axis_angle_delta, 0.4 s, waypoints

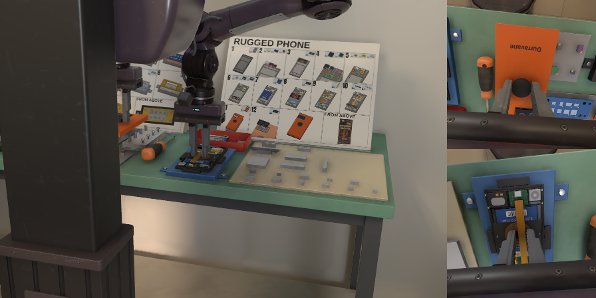R 408 -47 886, 0 0 -100, 1 100 0, 16. L 412 158 953, 0 0 -100, 0 100 0, 28. Base. Camera -723 -377 1283, 92 22 -31, 24 -97 2

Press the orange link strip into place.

right position: 0.0 -0.8 0.5; rotation: 0.97 0.20 0.15 0.5
left position: 0.0 -0.1 0.0; rotation: -0.08 0.99 0.07 0.3; gripper: 0.0
base: 0.0 0.0 0.0
